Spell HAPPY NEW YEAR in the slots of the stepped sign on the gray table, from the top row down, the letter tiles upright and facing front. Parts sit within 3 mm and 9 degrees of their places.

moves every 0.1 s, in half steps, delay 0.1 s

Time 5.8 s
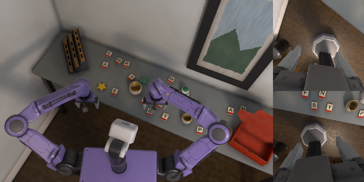C562 R526821397500600500600500495094e590764343 L434833404500600500600500495094e369771351

hold
B503500504
B512500513
B525501526
B537501539
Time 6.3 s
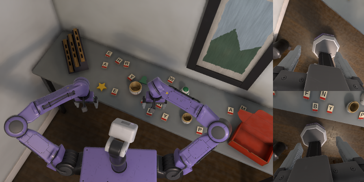C562 R524821400500600501600500497094e589764346 L432832405500600501600500497094e369771352

B547502550
R495502509 L497504506 B556503559
R496500502 L496500500 B563504567
B567504570
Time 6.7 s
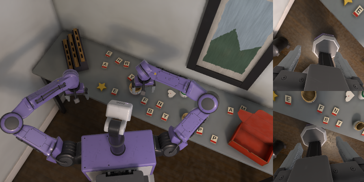C562 R508821426500600500599500512094e582764378 L417833417500600500599500513094e363771354

B568505572
B568505572
B564504567
B558503559
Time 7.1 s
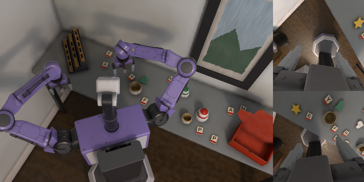C562 R479821457500600500594500533094e562764426 L392833430500600500594500533094e352771356

B550503553
B541502544
B529501530
R504498496 B516501516
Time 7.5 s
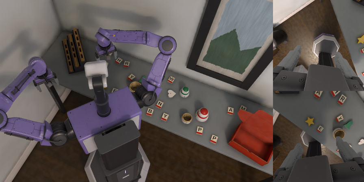C562 R456821475500600500589500546094e540764458 L373833435500600500589500546094e345771356

R508498495 L506498497 B507501503
B506501489
B511500473
L500500504 B519500458
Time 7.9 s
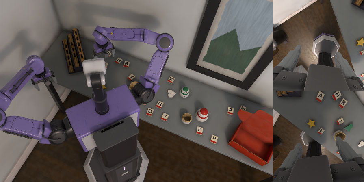C562 R455821477500600500589500546094e537764464 L372833438500600500589500546094e342771359

R499504508 L499504510 B525499444
L501502508 B530499433
R504500502 L504500504 B533498424
B534498420
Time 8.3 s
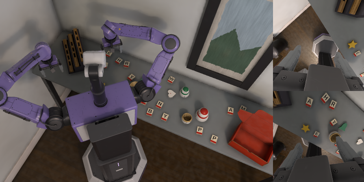C562 R467821488500600500595500531094e545764461 L379833462500600500595500532094e338771385

B534498419
B533498424
B531498430
B526498439
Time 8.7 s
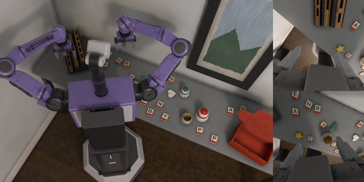C562 R487821498500600500599500510094e557764455 L396833491500600500599500511094e339771425

B520499452
L500498496 B513499468
R498498496 L497498494 B507499485
L493498495
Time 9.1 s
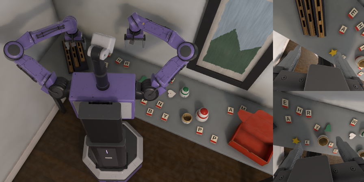C562 R500821501500600500600500498094e565764449 L408833506500600500600500498094e344771450

hold
hold
R500500500
L502500502
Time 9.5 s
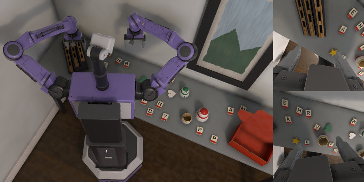C562 R499821501500600500600500498094e565764449 L407833505500600500600500498094e344771451

hold
hold
hold
hold
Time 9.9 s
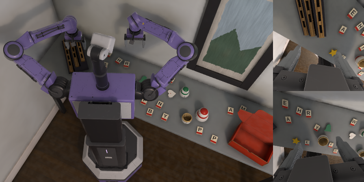C562 R499821501500600500600500498094e565764449 L407833506500600500600500498094e344771451

R500500500
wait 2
R494508503500504500460 B500500500
R489522507502510500500
R477544516504518500500
R468566523504522498500
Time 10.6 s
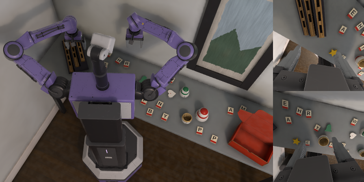C562 R498822501500600500600500496057e564764450 L407833506500600500600500498094e344771451

R457588532506526497500
R449604537506526497500
R443612540506528499500
R443614540506526499500
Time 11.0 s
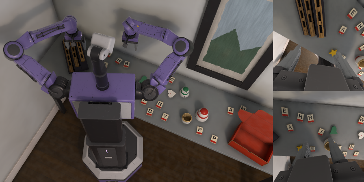C562 R492835506502600503598498482054e559765458 L407833506500600500600500498094e344771451

R443616538506526501500
R443616538506526499500
R443616540506528499500
R445616539508528499500
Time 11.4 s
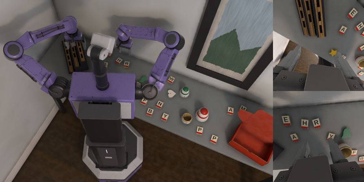C562 R484852512503600505595498469054e549770471 L407833506500600500600500498094e344771451

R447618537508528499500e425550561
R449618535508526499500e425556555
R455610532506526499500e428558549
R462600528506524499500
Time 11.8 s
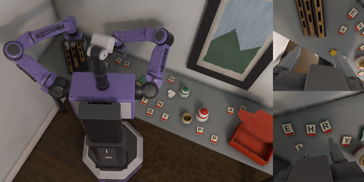C562 R473874519506600508588498452054e536779482 L407833506500600500600500498094e344771451

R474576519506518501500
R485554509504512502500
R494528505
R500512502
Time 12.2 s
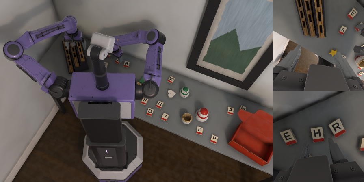C562 R468888522507599509582500443054e528787487 L407833506500600500600500498094e344771451

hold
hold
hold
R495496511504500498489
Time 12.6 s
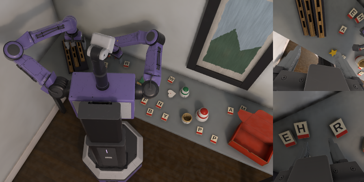C562 R468890523507599510581500442054e527788488 L407833506500600500600500498094e344771451

R488492523507502493500
R476486546513502491500
R468486561515502489500
R471496557513502491500
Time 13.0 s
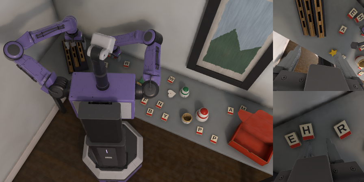C562 R466889527510598514581500441043e524788488 L407833506500600500600500498094e344771451

R480508542509500493500
R492512521
hold
R500502502502500500500
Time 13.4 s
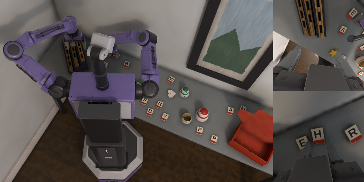C562 R462889534514597519581500441043e516790489 L407833506500600500600500498094e344771451

hold
hold
hold
R502512500
R504524502
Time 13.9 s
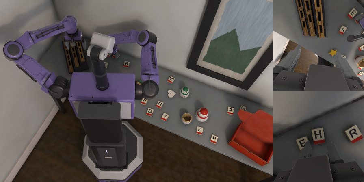C562 R462889534514597520580500441043e516790489 L407833506500600500600500498094e344771451

R504536502
R504536504
R502530502
R502522502
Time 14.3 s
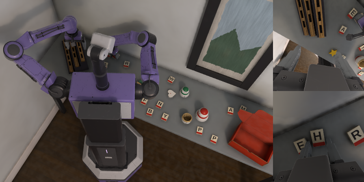C562 R463894534514597520580500441043e515793490 L407833506500600500600500498094e344771451

R500512500
hold
hold
R500500500500500500460
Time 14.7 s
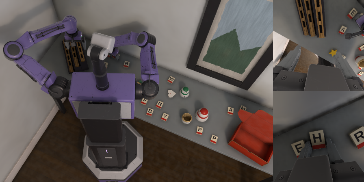C562 R463897535514597520580500441043e515795490 L407833506500600500600500498094e344771451

R500500500500500500460
R500498500500500500465
hold
hold
R500492500
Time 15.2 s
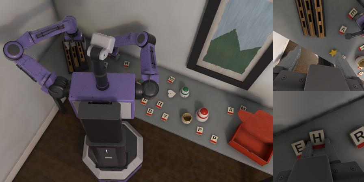C562 R463897535514597520580500441035e515795490 L407833506500600500600500498094e344771451

R498484498
R493468493504492500500
R487454485508484497500
R475442474514472497500
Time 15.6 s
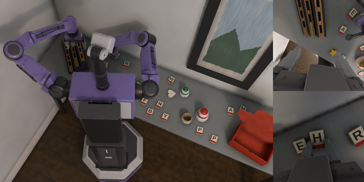C562 R463894534514597521582501442035e515793490 L407833506500600500600500498094e344771451

R464440463518466496500 L500500500500500500460
R455442454520460496500 L504504502494498499460
R451444450520460496500 L513508507484494498477
R449446449520458496500e473440468 L526518516474490498500
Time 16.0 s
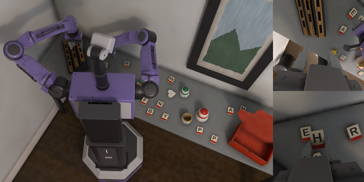C562 R457884528510594533592504460035e515784487 L408833506501600498600499499054e344771451

R447450449522460496500e471444467 L538526524466486497500
R447450447522458496500 L551536531461486496500
R447452447522458496500 L560544536461486496500
R447452447520458496500 L564548536461486496500
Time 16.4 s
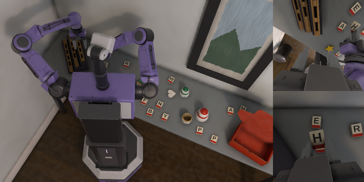C562 R448875519503589546598505483035e510775481 L414838510503598479600498506053e353769461

R447454447520460496500 L566552536461484496500
R449458451522460496500 L565554532461484494500e576548583
R456464456522460496500 L563556528461484494500e574558577
R465474467518464496500 L556556519461484494500e565562566
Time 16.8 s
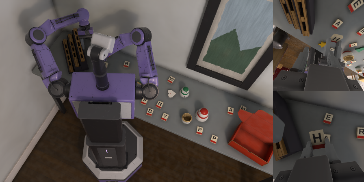C562 R439868511493582556600503508035e506768475 L425846516508590457599499515053e367773476

R476482478514472497500 L547552510463486495500e555560553
R487490487508482497500 L532542499474490496500
L517530492484494498500
L507516491494496499500
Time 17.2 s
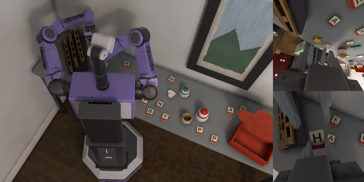C562 R435865507485578561597500523035e504764472 L432855517514580441597500523053e377783486

hold
hold
hold
hold
L501510492
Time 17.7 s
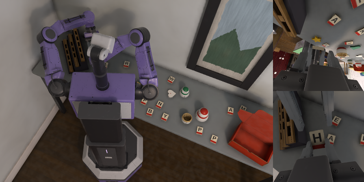C562 R435865507485578561597500524035e504764472 L433856516515579440597500524053e377784486

L502520484
L504528478
L504526478
L502522484
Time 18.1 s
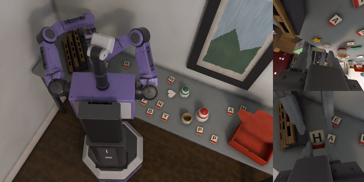C562 R435865507485578561597500524035e504764472 L433859514515579440597500524053e376784486

L503514488
L501508494
hold
hold
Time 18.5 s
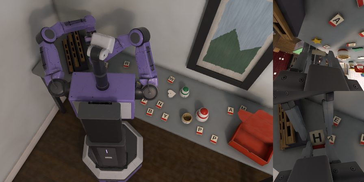C562 R435865507485578561597500524035e504764472 L433862512515579440597500524053e376785486

L500500500500500500460
L500500500500500500460
L500500500500500500460
L500500500500500500490
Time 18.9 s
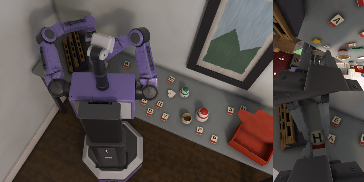C562 R435865507485578561597500524035e504764472 L433862512515579440597500524035e376785486

R500500500500500500515 L500500500500500500490
L500500500500500500490
hold
hold
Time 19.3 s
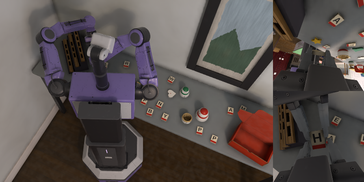C562 R435865507485578561597500524050e504764472 L433862512515579440597500524035e376785486

R500498500500500500504
R502494496 L500496502
R503488490 L499490506500502500500
R510484481498504500500 L495480515502504500500
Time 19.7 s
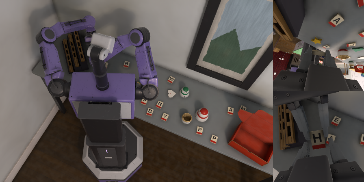C562 R435864507485578561597500524054e504764472 L433862512515579440597500524035e376785486

R516486478494510501500 L492472523508510497500
R523512490488520501500 L483470534515518493500
R527542507482528500500 L476472542521528488500
R528570521476534500500 L469478549527534483500e479500494
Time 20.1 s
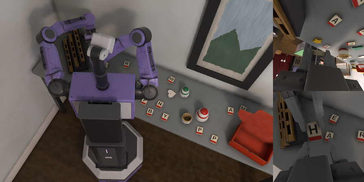C562 R437862504487579560598501521054e506763471 L433859515514580442598499521035e376784486

R527580526474536498500 L465482552529536483500e473504493
R525582528474536500500 L463484552529536483500
R523580526476536500500 L463486550529536485500
R520576522478534500500 L463486550529536485500
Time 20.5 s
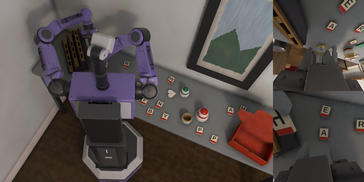C562 R442875508499587549600502499054e505771477 L427855524511588453599487498035e372784484

R516568519478532500500 L463488550529536483500
R509552513484524500500 L463490550529534483500
R505536510490514499500 L461492550529534483500
R502518504496506500500 L461492550531536483500
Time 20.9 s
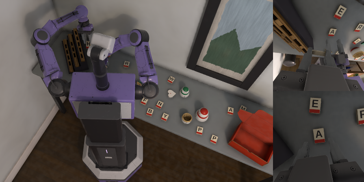C562 R444887511507593537598501480054e504781483 L420852532511593466595480475035e368785483

L460492548531536483500
L460492548531536483500e461522490
L461492550529536485500e463526489
L461494550529536485500
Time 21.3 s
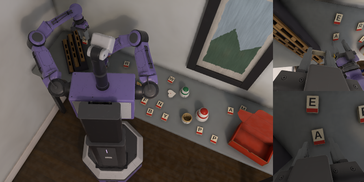C562 R445889512508593535597500477054e504783484 L414851540515597480585477452035e362787481

L461494550529536485500
L461496550529534483500
R500500500 L461496550531534483500
L461498550531536483500
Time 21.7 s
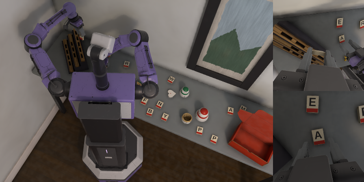C562 R445889512508593535597500477054e503783484 L407850549521597492571479432035e356792479

L461498550531536483500
L461502550529536483500
L461502550529536483500
L461508550529536483500
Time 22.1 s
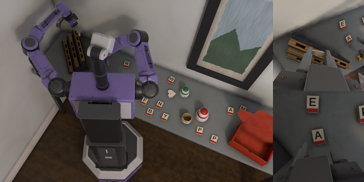C562 R445889512508593535597500477054e503783484 L400850557530595503553486416035e352796478

L462514546529534485500
L471524535525528488500
L482532522519520490500
L491530511511512493500
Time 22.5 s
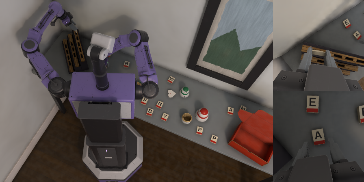C562 R445889512508593535597500477054e503783484 L394852565540591511534496406035e350802478

L496524504
hold
hold
hold
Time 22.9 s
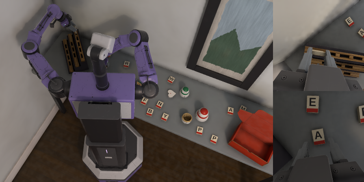C562 R445889512508593535597500477054e503783484 L393856567544589513529500404035e350804478

hold
R502512502 L500504502
R502524504 L498508504500500502500
R502534504500500498500 L498514504e502514504
R501536506 L498518502e500514502
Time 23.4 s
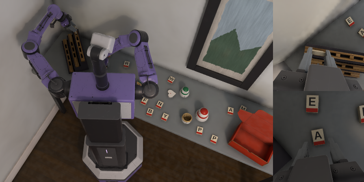C562 R445891512508593535597500477054e503784485 L393857567543589513529500404035e350805478

R500530502 L500522500
R500522504 L500522500
L500520500
R502506500 L500516500
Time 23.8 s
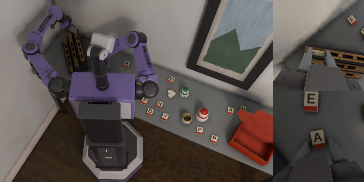C562 R445895513509593535597499477054e501787486 L393860567543589513529500404035e350807478

hold
hold
hold
R500500500500500500460 L500502498498500500510
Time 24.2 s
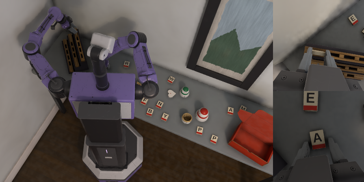C562 R445897513509593535597500477054e501788486 L393862567543589514529500404035e350807478

R500500500500500500460 L500502500498500500507
R500500500500500500464
L502500500
R500498500 L502498500
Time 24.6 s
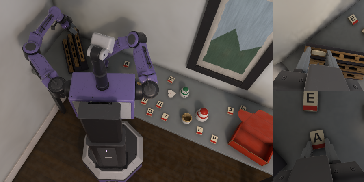C562 R445897513509593535597499477035e501788486 L392863567543589513530500404042e350808478

R500492500 L500494498
R500484500502500500500 L498486500
R500466500508496501500 L498472498498496502500
R498450500514490501500 L502460496496490502500
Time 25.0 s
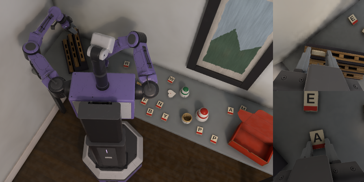C562 R445896513509593535597500477035e501787485 L392862567543589513529500404042e350807478

R496434504524484500500 L515452485490478505500
R495424507532480499500 L527452471485468509500
R491420511538476500500 L539458462481460512500
R489418511540474500500 L546466457479458512510
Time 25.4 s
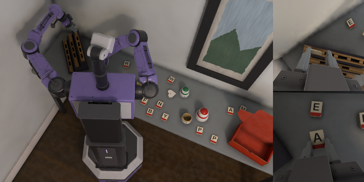C562 R445886514505589546599502485035e502779482 L394855565539591513539496408042e350803477

R489418513540474500500 L550472457479456512500e506466495
R489418513540476500500 L550474455479456512500e512464501
R487418513540476500500 L550476455479456512500
R487418513540476500500 L552478455479456512500
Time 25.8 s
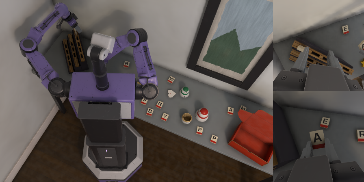C562 R443872516497576565600504501035e501769475 L402850558530595511561490422052e350796476

R489424513540474500500 L554478455479456512500
R491432513538474500500 L554480455477456512500
R493450509532478501500 L552480455477456512500
R495466507526482502500 L552482455477456510500
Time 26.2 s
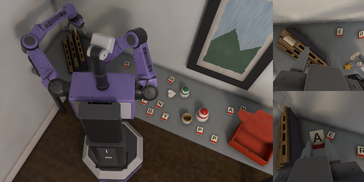C562 R441859518486559580599502516035e500761467 L411846551521598505580486441052e355788477

R496482502518490500500e493496493 L552484453479456512500e537464507
L554486453479456512500
L554486453479456512500
L554488453479456512500
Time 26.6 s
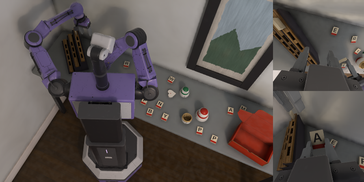C562 R440855519479548585597500524035e499759465 L419843543514599497593486465052e361782478

L554488453479456512500
L554490453479456512500
L552492453479456510500
L552498453479458510500e545480506
